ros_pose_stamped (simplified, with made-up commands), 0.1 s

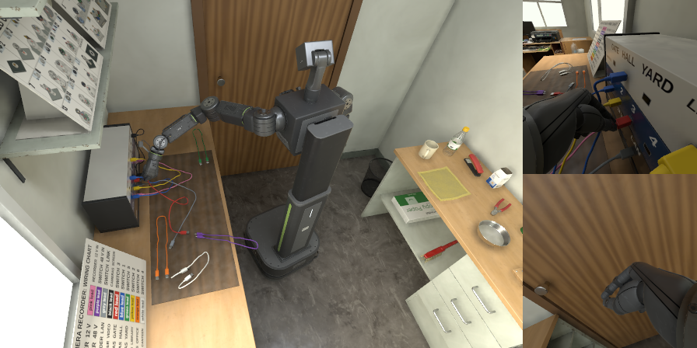R 500 -183 201, 56 74 -37, 76 -64 -12, 0, tips 10 37 103, 17 43 105, 5 36 58, -8 35 51, -18 33 46. L 281 739 129, 19 60 -78, 97 -23 6, 0, tips 10 -39 105, 14 -45 106, 5 -39 55, -8 -35 48, -18 -35 43. Base. Camera -759 769 1282, 53 -37 -76, -49 -87 8
right_pose: {position: {x: 0.4997, y: -0.1832, z: 0.2009}, orientation: {x: -0.764, y: -0.319, z: -0.486, w: 0.279}}
right_gripper: {position: 0.0000}
right_thumb: {thumb_x: 0.0098, thumb_y: 0.0366, thumb_z: 0.1032}
right_index: {index_x: 0.0170, index_y: 0.0427, index_z: 0.1050}
right_middle: {middle_x: 0.0055, middle_y: 0.0364, middle_z: 0.0577}
right_ring: {ring_x: -0.0082, ring_y: 0.0349, ring_z: 0.0513}
right_little: {little_x: -0.0183, little_y: 0.0333, little_z: 0.0465}
left_pose: {position: {x: 0.2806, y: 0.7389, z: 0.1289}, orientation: {x: -0.734, y: -0.593, z: -0.278, w: 0.182}}
left_gripper: {position: 0.0000}
left_thumb: {thumb_x: 0.0100, thumb_y: -0.0385, thumb_z: 0.1047}
left_index: {index_x: 0.0136, index_y: -0.0448, index_z: 0.1059}
left_middle: {middle_x: 0.0053, middle_y: -0.0386, middle_z: 0.0550}
left_ring: {ring_x: -0.0079, ring_y: -0.0345, ring_z: 0.0478}
left_little: {little_x: -0.0180, little_y: -0.0345, little_z: 0.0431}
base: {forward: 0.0000, left: 0.0000, turn_left: 0.000}

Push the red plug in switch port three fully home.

right_pose: {position: {x: 0.5003, y: -0.1812, z: 0.2009}, orientation: {x: -0.764, y: -0.320, z: -0.486, w: 0.278}}
right_thumb: {thumb_x: 0.0110, thumb_y: 0.0388, thumb_z: 0.1021}
right_index: {index_x: 0.0165, index_y: 0.0397, index_z: 0.1042}
right_middle: {middle_x: 0.0054, middle_y: 0.0364, middle_z: 0.0576}
right_ring: {ring_x: -0.0082, ring_y: 0.0350, ring_z: 0.0512}
right_little: {little_x: -0.0179, little_y: 0.0333, little_z: 0.0470}
left_pose: {position: {x: 0.2830, y: 0.7472, z: 0.1256}, orientation: {x: -0.736, y: -0.589, z: -0.280, w: 0.181}}
left_thumb: {thumb_x: 0.0144, thumb_y: -0.0555, thumb_z: 0.0985}
left_index: {index_x: 0.0177, index_y: -0.0251, index_z: 0.0980}
left_middle: {middle_x: 0.0054, middle_y: -0.0382, middle_z: 0.0538}
left_ring: {ring_x: -0.0089, ring_y: -0.0354, ring_z: 0.0470}
left_little: {little_x: -0.0175, little_y: -0.0339, little_z: 0.0435}
base: {forward: 0.0000, left: -0.0001, turn_left: 0.000}
